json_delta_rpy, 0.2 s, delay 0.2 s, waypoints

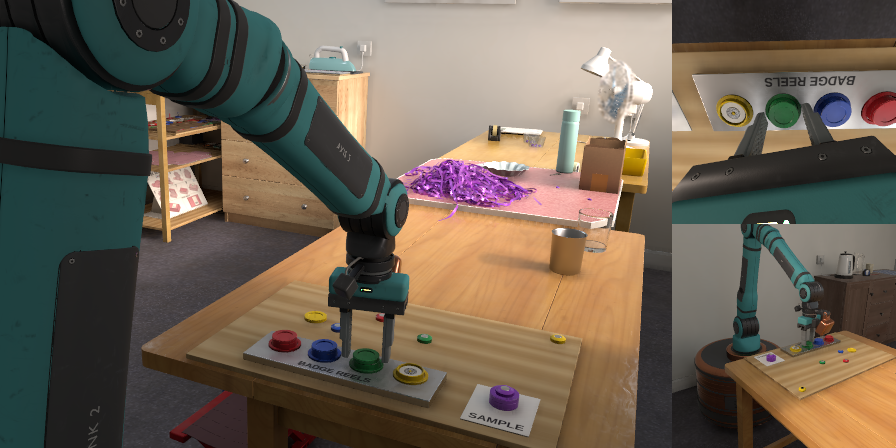R 639 -148 46, 0 0 -100, 0 100 0, 49. Camera -244 -292 508, 94 21 -29, 22 -97 3

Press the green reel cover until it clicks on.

{"arm": {"position": {"x": -0.2, "y": -0.5, "z": 12.0}, "rotation": {"roll": 0.0, "pitch": -0.1, "yaw": 0.0}, "grip": 0.20}}
